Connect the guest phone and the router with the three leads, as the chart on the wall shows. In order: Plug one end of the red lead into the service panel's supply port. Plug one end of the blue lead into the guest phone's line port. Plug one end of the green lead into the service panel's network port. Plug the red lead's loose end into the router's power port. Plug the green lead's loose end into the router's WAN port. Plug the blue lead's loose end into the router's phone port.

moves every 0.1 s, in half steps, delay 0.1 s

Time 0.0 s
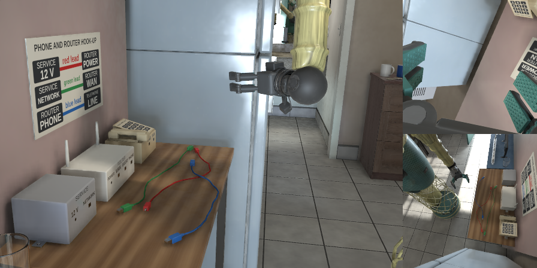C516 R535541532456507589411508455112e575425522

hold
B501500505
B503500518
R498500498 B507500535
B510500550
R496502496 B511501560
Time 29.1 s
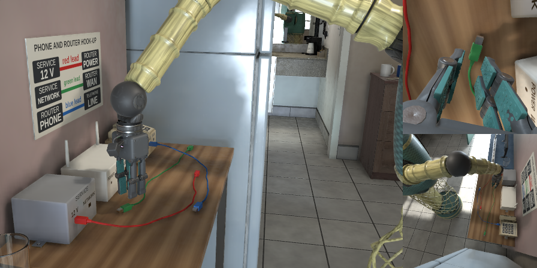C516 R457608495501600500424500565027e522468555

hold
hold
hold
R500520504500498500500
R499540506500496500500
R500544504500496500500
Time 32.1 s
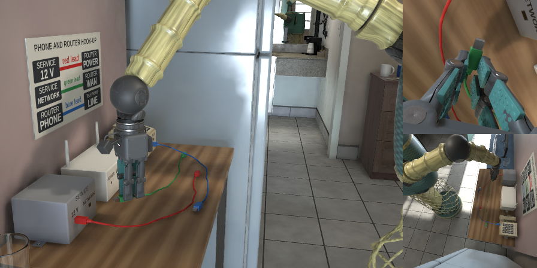C516 R461602473500600500452500588015e522460536

R491498403500546502500e496508409
R479500464500546502500e498506456
R468500539498546500500e501498506
R474502588496544500500e502492540
R485510599498540502500e504490547
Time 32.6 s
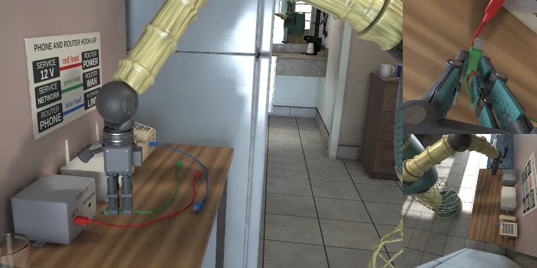C516 R457602459500600501493499600015e521461520

R484524569500528502500e495508530
R477534534502514500500e487530511
R481526514e490524499
hold
hold
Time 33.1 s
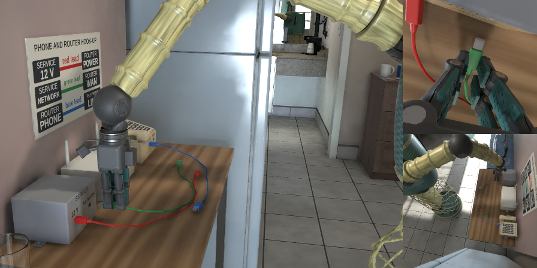C516 R451608475500600500515500599015e520464527

hold
hold
R491502493
R483500490
R481498492
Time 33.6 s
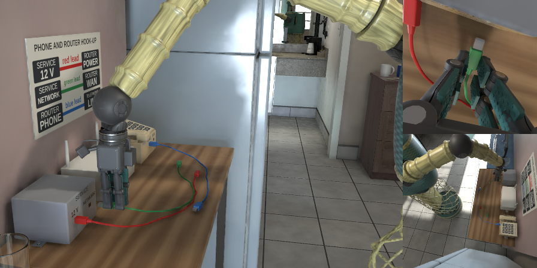C516 R451608475500600500515500599015e520464526

R482498498500500502500
R486500503
R486498505
R486498503
R486500501
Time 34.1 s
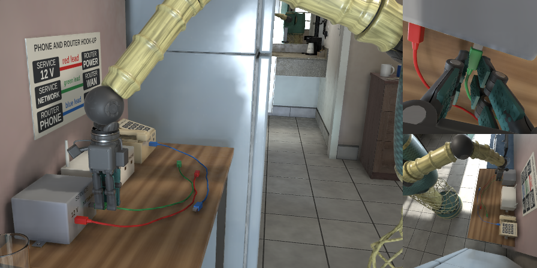C516 R446607474499600500515500599015e518468526

R490500501
R492500501
hold
hold
R482500502502500502500
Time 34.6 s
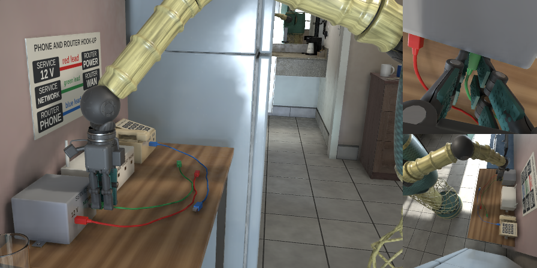C516 R445607474500600500515500599015e518468526

R469500505502500504500
R469500505
hold
hold
hold
R492500503500500504500
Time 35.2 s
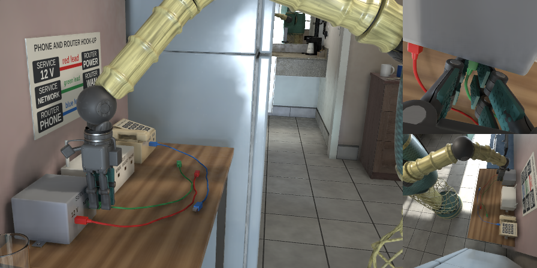C516 R443607475500600500515500599015e518470525

R502500500
R506500501
hold
hold
R502498500500500498512
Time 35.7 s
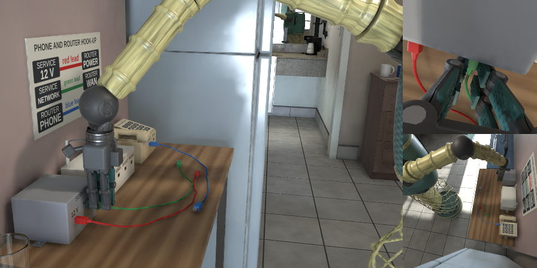C516 R443608475498600500515500599015e518468525

hold
hold
R500500500
hold
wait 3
R518476496e509474507
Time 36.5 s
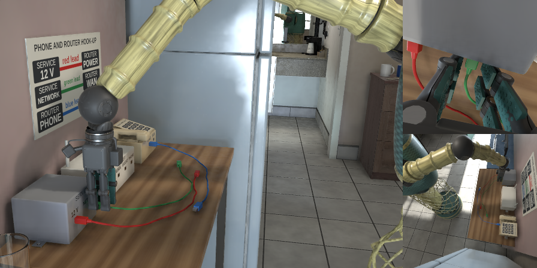C516 R443608475499600500515500599027e518469525

R538452498500504502500e523442512
R559444518497518508500
R570454543495534512500
R568470569495546514500
R564484586493552511500
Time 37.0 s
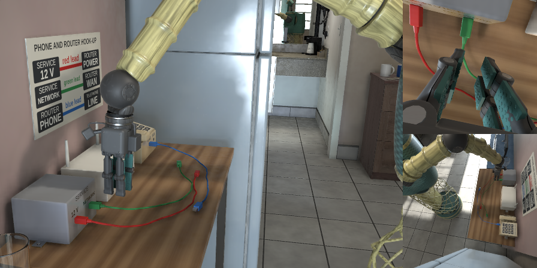C516 R456597481492600498532504595027e528447528

R564492594493554507500
R561494596494554503500
R559496596496554500500e530458519
R559498596496554498500
R559500596496554498500
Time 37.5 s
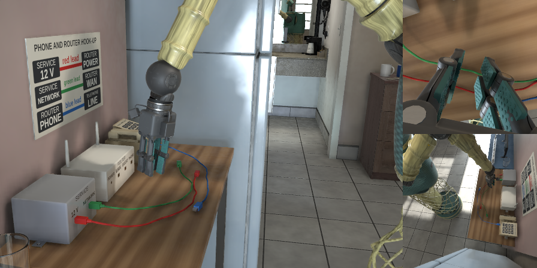C516 R473595506486599498573511567027e538433532

R559500596496556498500
R560500594496556498500
R559502596496554496500
R557506596497554492500
R558512594497554488500
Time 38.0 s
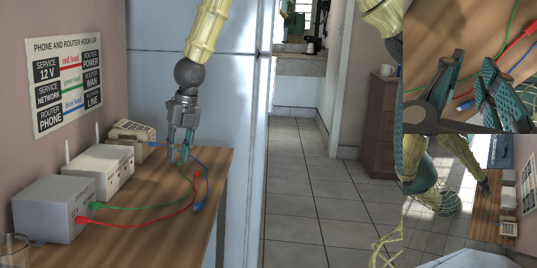C516 R488595532488599500597511522027e543427540

R556526590497550486500e500514560
R549540579497544484500e490528561
R530554549497530488500e475540534
R512556517e467542507
R502534500502502498500e476528496
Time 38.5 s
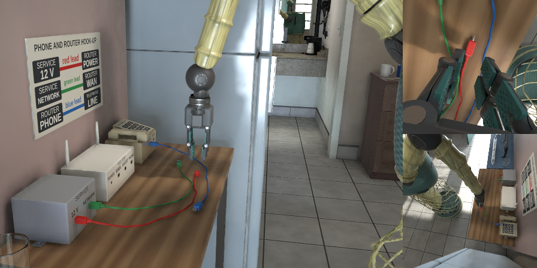C516 R500605552500600499599500484027e540435552

R500508498502500500500
hold
R500500500
hold
hold
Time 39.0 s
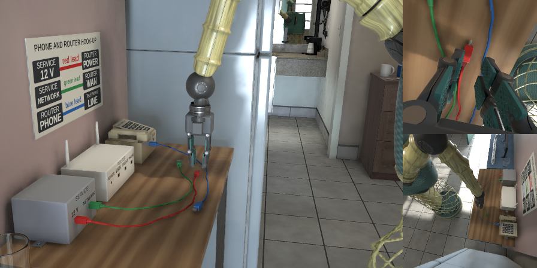C516 R500608552500600500599500483027e539436552

R500498498
R498500498
R498500498
hold
hold
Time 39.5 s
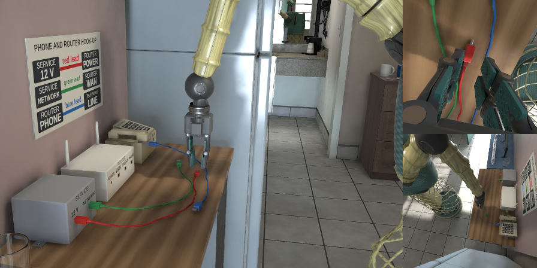C516 R499608551500600500599500484027e538436551

hold
R494518495500498500500
R489536491500496500500
R491540493
R496532498
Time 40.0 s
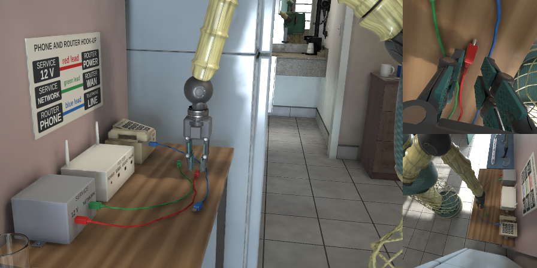C516 R498612550500600500599500485027e536439551

R500516500
hold
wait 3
R502500500
hold
R502498500
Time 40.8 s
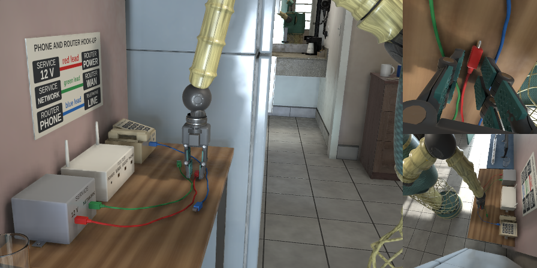C516 R498616550500600500599500485027e533443550

R502498500
hold
hold
R500500500500500500473
hold
hold
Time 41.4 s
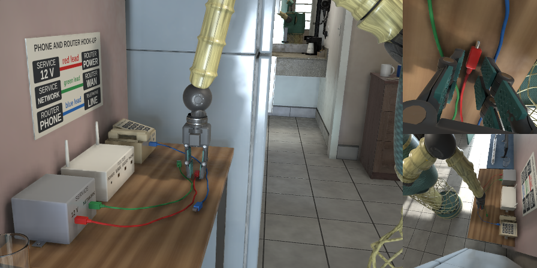C516 R498616551500600500599500485015e533443551

hold
hold
hold
R493474489500498500500
R482454478502492502500
